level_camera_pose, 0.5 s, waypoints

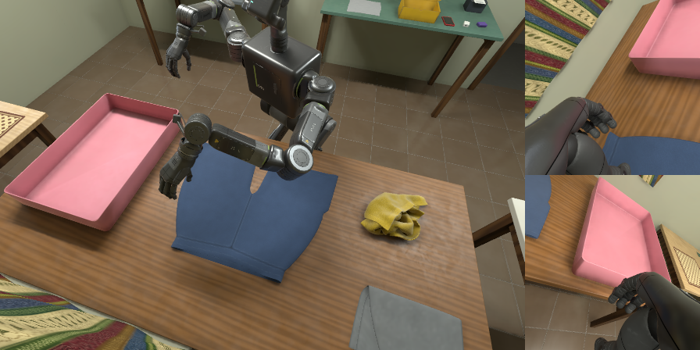R -351 689 1057, 2 100 3, -61 3 -79, 52, tips 15 16 124, 21 82 126, 4 84 125, -12 83 122, -27 84 109. L -253 690 441, 1 100 1, 77 -1 63, 52, tips 15 -16 124, 21 -83 126, 4 -83 125, -12 -83 122, -27 -84 109. Base. Camera 870, 2 82 57, 100 -2 0
R412672514502600503439503421052t500500500i500500500m500500500r500500500l500500500 L437673360501600501577499563052t500500500i500500500m500500500r500500500l500500500 B500500500

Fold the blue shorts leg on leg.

R422677471500600500496500400055t500495500i500499500m500498500r500499500 L434684341501600500587500548055t500504500i500501500m500502500
